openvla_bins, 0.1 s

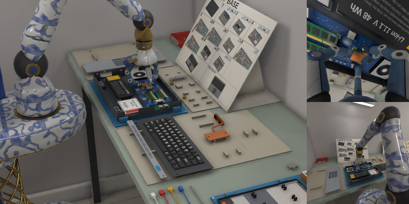R -30 -65 1905, 2 89 46, -29 -44 85, 58, tips 0 -35 136, 34 20 139, -31 18 137. Base. Camera 832, -3 -89 -46

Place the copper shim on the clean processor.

128 121 124 128 128 128 108 128 127 129 128 128 128 128 128 128 128 128 128
